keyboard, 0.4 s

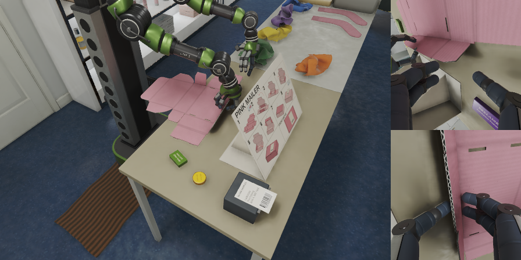R 93 787 874, -16 96 22, -86 -24 45, 14, tips 0 -15 142, 12 17 144, -12 17 144. L 214 758 1097, -23 66 -71, 51 71 49, 50, tips 0 34 146, 12 -33 147, -12 -33 147. Base. Camera 1597, -4 73 68, 100 5 0

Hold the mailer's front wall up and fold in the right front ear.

R> a1 z8 thumb 0 2 1 index 0 -4 0 middle 0 -4 0
